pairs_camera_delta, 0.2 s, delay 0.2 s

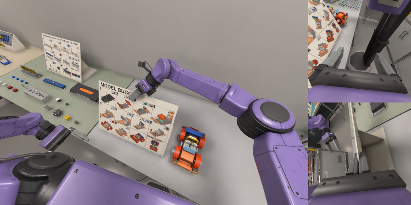R -102 -26 562, -72 51 47, 34 -32 88, 7. L -327 202 499, 82 56 10, -41 71 -57, 94. Base. Camera 1520, 0 -62 -79

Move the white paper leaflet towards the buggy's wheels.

R: position x=+0 y=+3 z=+3 rotation rx=-0.1 ry=-0.2 rz=+0.2 grip=+40 | L: position x=+0 y=+0 z=+0 grip=+1 | base forward=+0 left=+0 turn_left=+0.0
